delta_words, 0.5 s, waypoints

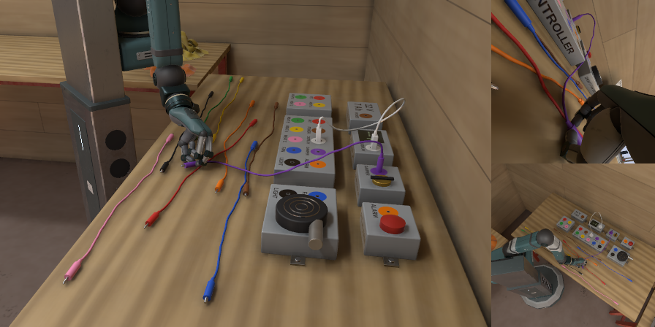R -118 481 904, -12 89 -44, 71 -23 -66, 1, tips 18 36 105, 18 59 108, 6 44 67. Base. Camera 481, 0 46 89, 100 0 0

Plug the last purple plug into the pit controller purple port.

R right 1 down 1 near 1 tipnear 11 ccw 17 tipleft 20 close 1t501503499i501495498m500499499 B500500500
